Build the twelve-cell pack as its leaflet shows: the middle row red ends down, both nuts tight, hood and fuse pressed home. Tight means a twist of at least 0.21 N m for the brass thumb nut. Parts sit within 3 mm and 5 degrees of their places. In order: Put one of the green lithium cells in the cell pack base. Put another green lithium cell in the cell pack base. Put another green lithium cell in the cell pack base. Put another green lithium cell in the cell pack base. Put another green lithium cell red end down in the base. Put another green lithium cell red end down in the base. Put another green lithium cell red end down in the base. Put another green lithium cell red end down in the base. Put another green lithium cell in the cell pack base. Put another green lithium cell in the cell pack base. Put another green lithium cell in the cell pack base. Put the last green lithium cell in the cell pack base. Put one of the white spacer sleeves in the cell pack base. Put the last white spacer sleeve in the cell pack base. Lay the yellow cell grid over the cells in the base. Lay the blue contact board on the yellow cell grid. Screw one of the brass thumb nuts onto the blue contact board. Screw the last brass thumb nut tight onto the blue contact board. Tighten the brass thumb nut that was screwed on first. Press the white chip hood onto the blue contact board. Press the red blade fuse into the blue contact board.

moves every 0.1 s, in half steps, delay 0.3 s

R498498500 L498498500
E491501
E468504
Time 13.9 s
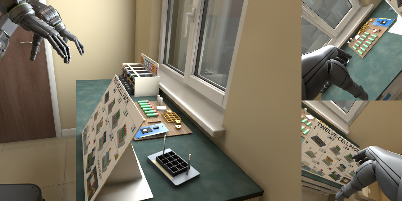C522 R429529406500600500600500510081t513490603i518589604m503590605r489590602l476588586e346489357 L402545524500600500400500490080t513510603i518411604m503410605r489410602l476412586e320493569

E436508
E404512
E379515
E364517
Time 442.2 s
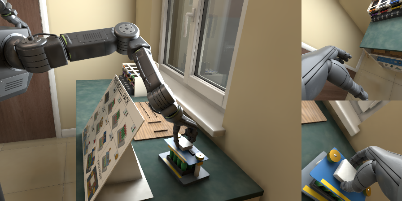C522 R538597409509598485589499546039t512511604i520562605m505562605r491536547l482535543e479516455 L333533542500600500472500404080t513510603i518411604m503410605r489410602l476412586e260480481

hold
R499502498t503530493i499485497m499485495l500500501
R499504498t504541486i498480494m499480492
R499508498t504542485i498479493m499480491
R499512498t505542484i498478493m500479491
R499514498
R499518498l500500499
R499520498500500500500
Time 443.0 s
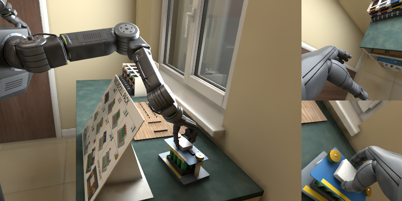C522 R538597409510598485589499546038t512511604i520561605m504561605r491536547l481535543e480517455 L332533542500600500472500404080t513510603i518411604m503410605r489410602l476412586e260480481

R499522498
R501522498
hold
R501516498
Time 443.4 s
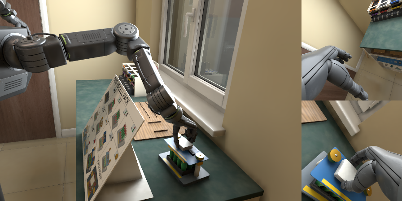C522 R538597409510598484589498546037t512511604i520561605m506562605r491536547l481535543e480517455 L332533542500600500472500404080t513510603i518411604m503410605r489410602l476412586e260480481

R499510498
R499504498
R499498498
R499496498
R499494498
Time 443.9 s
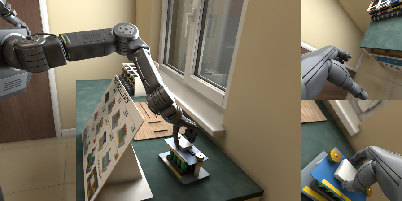C522 R538597409511598485589498546037t512511604i520561605m506561605r491536547l481535542e480517455 L332533542500600500472500404080t513510603i518411604m503410605r489410602l476412586e261480481

hold
hold
hold
Rt501523496i498489498m499489497
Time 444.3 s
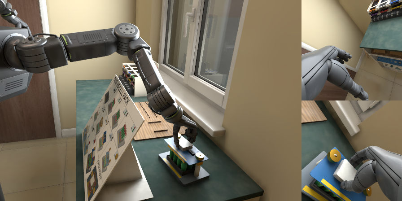C522 R538597409510598484589499546038t513511604i521561605m506561605r491536547l481535542e479517455 L333533542500600500472500404080t513510603i518411604m503410605r489410602l476412586e260480481

R498496499t499500500i499500500m500499500
R498498499t500499500i500501500m500501500
Rt500499500i500501500m500501500
Rt500499500i500502500m500502500
Rt500499500i500503500m500502500
Rt500495500i500508500m500508500r500500501l501499503
Ri500509500m499509500r500498505l500499502
Rt500497500r500499504l501498504
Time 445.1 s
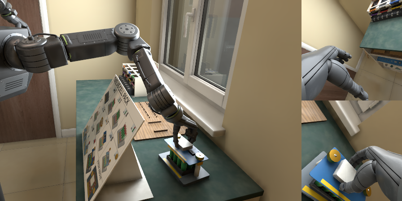C522 R538597409510598484589499546044t513508604i520564605m507564605r491536547l481535542e479517455 L333533541500600500472500404080t513510603i518411604m503410605r489410602l476412586e260480481

Rt499500500l500499502
R498484499t500507500i499494500m499493500r500499505l501499505e495484503
R498454501t500512500i499488500m500488500
R494434521498502499500t500512500i500488500m500488500
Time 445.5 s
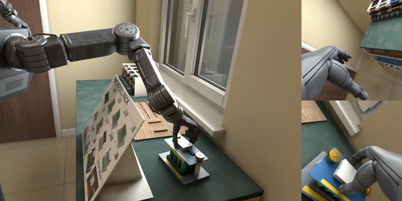C522 R538597409510598484589499546057t513503604i520573605m506573605r491535551l482533546e479517455 L333533542500600500472500404080t513510603i518411604m503410605r489410602l476412586e260480481

R487432559496504499500t500499500i500488500m500488500
R481448596494506498500t500502500i500498500m500498500
R477468624494508498500t501508499i500497499m500497499r500501498l500500499e418472597
R473484638492510498500t500504500i500496500m500497500r501500500l501500500e408480598
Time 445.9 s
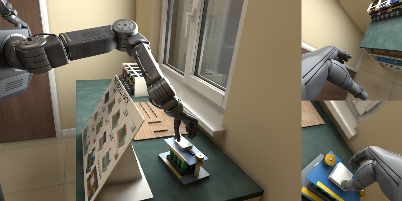C522 R538590410510598484589499546034t512514605i520561606m505561606r491533556l482533550e478514456 L333533541500600500472500404080t513510603i518411604m503410605r489410602l476412586e260480481

R468496643492510498500t500505500m500496500l501500500e400486594
R462504641492510498500t500504500r500500501l500500501e396492587
R458512642492510498500t500505500e398494575
R452520638492510498500t500505500
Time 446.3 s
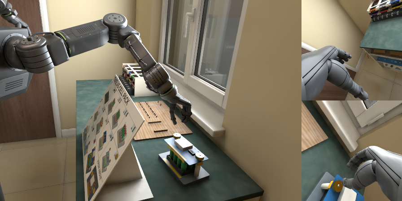C522 R534585430510597480591499542025t513518604i520556605m505556605r492534555l482533550e466509471 L333533542500600500472500404080t513510603i518411604m503410605r489410602l476412586e261480481

R449526637492508498500t500503499i500498499m500498499r500500499
R443532634494508498500t500502500i500500499m500500499r500500499
R440536631494508498500i500501500m500501500e423484528
R435540621494508498500m500501501e442470513
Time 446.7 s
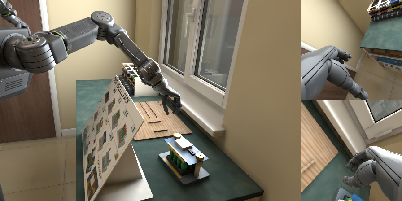C522 R528587452510596475593500536018t513523604i520554606m505554605r492534556l482533550e450508484 L333533542500600500472500404080t513510603i518411604m503410605r489410602l476412586e260480481

R428542608494508498500e455470506
R417546580r500500501e449488512
R408548547496504499500e433514523
R403550512e423532528
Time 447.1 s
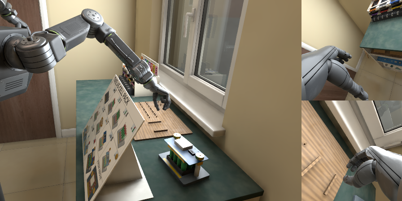C522 R520593471510595471595500532017t513524604i520554605m505554605r492534555l482533550e437507490 L333533542500600500472500404080t513510603i518411604m503410605r489410602l476412586e260480481

R406548488e424544526
R415544476e432540520
R430538474e444536515
R448530479e460528509
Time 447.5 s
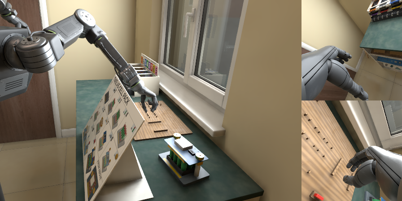C522 R504601481510594469596500530017t513524604i520554605m505554606r492534556l482533550e426507493 L333533542500600500472500404080t513510603i518411604m503410605r489410602l476412586e260480481

R470520487
R486510492
hold
hold
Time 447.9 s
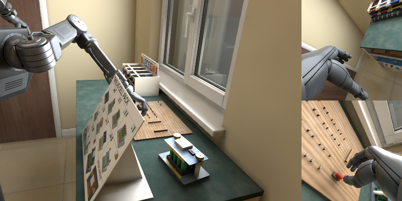C522 R493607477510594469596500530017t513524604i520554605m505554606r492534556l482533550e416514496 L332533542500600500472500404080t513510603i518411604m503410605r489410602l476412586e260480481

R501500498
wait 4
R503502497
hold
hold
R501500498
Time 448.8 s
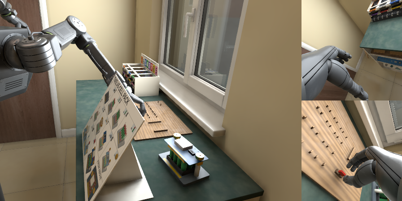C522 R492608477510594468596500530017t513524604i520554605m505554606r492534556l482533550e415515496 L332533542500600500472500404080t513510603i518411604m503410605r489410602l476412586e260480481

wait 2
R499510496
R499520496502498501500
R501526496e510522503
R501526498e510516503
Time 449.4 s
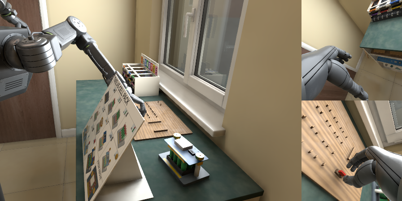C522 R492608477510594468596500530017t513524604i520554605m505554606r492534556l482533550e415515496 L332533542500600500472500404080t513510603i518411604m503410605r489410602l476412586e260480481

R501518498500498500500e510512501
Re504508501
hold
hold
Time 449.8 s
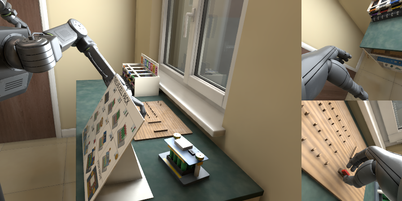C522 R492612476510595469595500530017t513524604i520554605m505554606r492534556l482533550e416518497 L332533542500600500472500404080t513510603i518411604m503410605r489410602l476412586e260480481

hold
Rt500503500i500497500m500497500
Rt500505500i500495500m500494500
Ri500495500
Rt500505500i500495500m500494500
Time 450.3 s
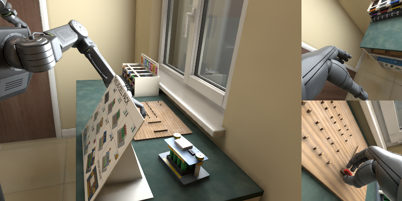C522 R492613476510594469595500531017t513524604i520554605m505554606r492534556l482533550e416519497 L332533542500600500472500404080t513510603i518411604m503410605r489410602l476412586e260480481

Rt500504500i500495500m500494500
Rt500504500i500494500m500494500
Rt499500500m500499499
Rt500505498i499498499m500497498r500500499l500500499
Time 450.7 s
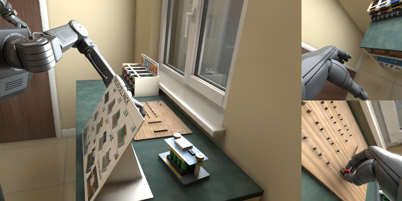C522 R492613476510594469595500531006t513530605i520549606m505548606r492534556l482533550e416519497 L332533542500600500472500404080t513510603i518411604m503410605r489410602l476412586e260480481

Rt501510496i499497498m499495497r500500498l501500498
Rt501514495i499495497m499494497r500500497
Rt501512496l501500498
Rm500493496r500500498l501500498
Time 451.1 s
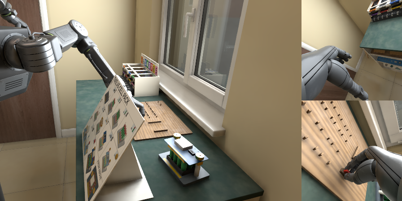C522 R492613476510595469595500531003t513530605i520546606m506546606r492534556l482533550e416519497 L332533542500600500472500404080t513510603i518411604m503410605r489410602l476412586e260480481

Ri498494498m500493497r500500498
Rr500500498l500500498
hold
Rr500500498l500500498
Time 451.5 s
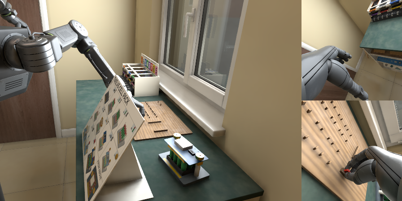C522 R492613476510595469595500531001t513532604i520546605m505545605r492534553l483533548e416519497 L332533542500600500472500404080t513510603i518411604m503410605r489410602l476412586e260480481

hold
Rr500500498l500501498
R501492498
R501484498
R501474498r500501499l500501499e510466493
R503468497e515456490
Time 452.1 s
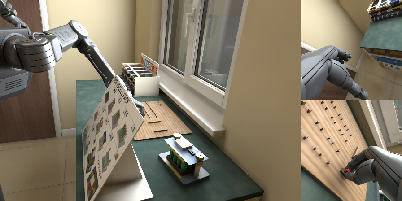C522 R492613476510595469595500531001t513532604i520546605m506545606r492533549l482533544e416519497 L332533542500600500472500404080t513510603i518411604m503410605r489410602l476412586e260480481

R520462497e531448486
R542462497e551446481
R572466496r499501499
R592472491
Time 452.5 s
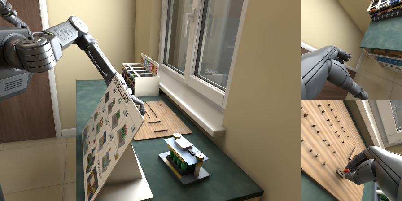C522 R492610476510594469595500531001t513532604i520546605m506545606r492534548l482534543e417515496 L332533542500600500472500404080t513510603i518411604m503410605r489410602l476412586e260480481

R603470475502498501500
R602466454504498501500
R593458429504496499500
R580452408506494500500
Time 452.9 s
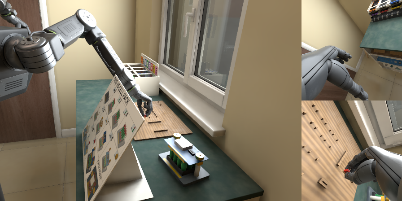C522 R501604476510594469595500531001t513532604i520546605m506545606r491535547l482535543e428507493 L332533542500600500472500404080t513510603i518411604m503410605r489410602l476412586e260480481

R569448395506492500500
R563446387506492500500
R561450382507492498500e583448405
R555454379509492498500e581452396
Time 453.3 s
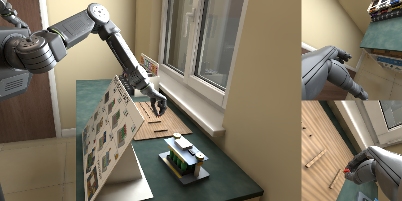C522 R518597465510595471594500533001t513532604i520546605m506545606r491535547l482535543e444501485 L333533542500600500472500404080t513510603i518411604m503410605r489410602l476412586e260481481

R550462375508492500500
R547470372508492500500
R542478368506490500500
R536484365506490500500e561490382
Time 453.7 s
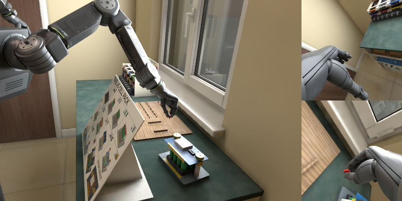C522 R528589447512596476593498538001t513532604i520546605m506545606r491535547l482535543e457492470 L333533542500600500472500404080t513510603i518411604m503410605r489410602l476412586e260481481

R533490364506492500500
R530496365508492500500
R529506369
R527514377504494501500e544534413
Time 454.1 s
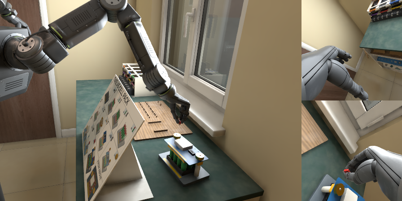C522 R536586426513597481590497542001t513532604i520546605m506545606r491535547l482535543e468488452 L333533542500600500472500404080t513510603i518411604m503410605r489410602l476412586e260480481

R522522394e538538426
R516524415
R510518444
R504508470
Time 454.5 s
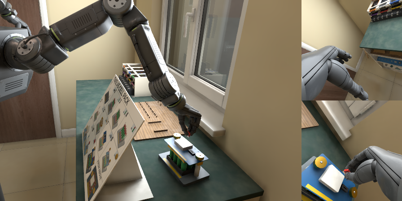C522 R541587406513598485589496546001t513532604i520546605m506545606r491535547l482535543e476491435 L333533541500600500472500404080t513510603i518411604m503410605r489410602l476412586e260481481

hold
hold
hold
hold
